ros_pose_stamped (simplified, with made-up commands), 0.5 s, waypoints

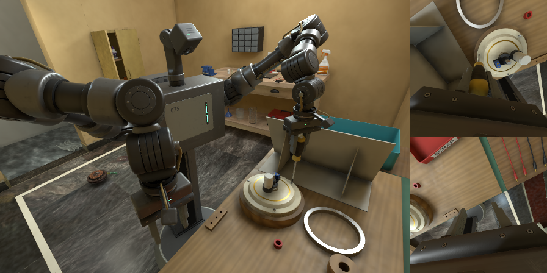R 491 -271 248, 0 0 -100, 0 -100 0, 56. L 462 239 236, 0 0 -100, -39 -92 0, 29. Base. Camera 787 -345 634, -75 46 -48, 56 83 -7
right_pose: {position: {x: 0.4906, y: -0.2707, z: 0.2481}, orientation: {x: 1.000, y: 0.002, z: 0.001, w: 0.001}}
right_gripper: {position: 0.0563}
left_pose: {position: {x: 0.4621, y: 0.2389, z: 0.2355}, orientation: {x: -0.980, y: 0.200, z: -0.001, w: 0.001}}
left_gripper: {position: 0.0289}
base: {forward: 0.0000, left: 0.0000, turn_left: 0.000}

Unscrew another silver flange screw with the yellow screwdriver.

right_pose: {position: {x: 0.4905, y: -0.2707, z: 0.2480}, orientation: {x: 1.000, y: 0.002, z: 0.001, w: 0.001}}
left_pose: {position: {x: 0.4645, y: 0.2378, z: 0.2352}, orientation: {x: -0.680, y: 0.733, z: -0.001, w: 0.001}}
left_gripper: {position: 0.0000}
